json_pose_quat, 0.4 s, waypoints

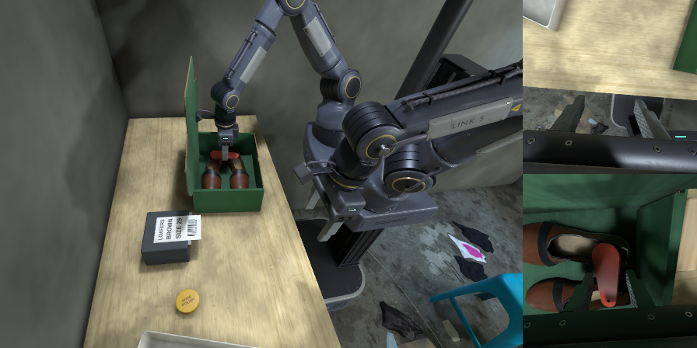R 467 -144 891, 0 -1 -100, -8 -100 1, 44. L 333 299 1081, 10 0 -99, 1 -100 0, 69. Base. Camera 562 570 1515, -23 -67 -71, -97 22 11
{"right": {"position": [0.467, -0.144, 0.891], "rotation": [0.006, 0.999, -0.038, -0.002], "gripper": 0.044}, "left": {"position": [0.333, 0.299, 1.081], "rotation": [0.002, 0.999, 0.004, 0.051], "gripper": 0.069}, "base": [0.000, 0.000, 0.000]}

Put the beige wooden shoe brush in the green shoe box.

{"right": {"position": [0.469, -0.157, 0.968], "rotation": [0.004, 0.999, -0.042, 0.020]}}
